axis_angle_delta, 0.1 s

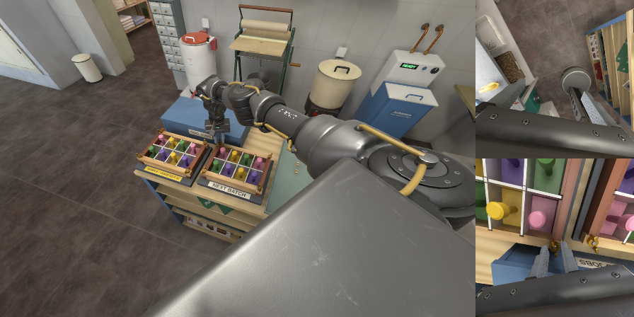R 658 -330 952, 0 0 -100, 52 86 0, 24. L 415 481 1358, 0 0 -100, 0 -100 0, 110. Base. Head -36 53. Camera 110 -44 1607, 49 -36 -80, -59 -81 0

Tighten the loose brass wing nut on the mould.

right position: 0.0 0.0 0.0; rotation: -0.41 0.76 0.51 0.1
left position: 0.0 0.0 0.0
base: 0.0 0.0 0.0
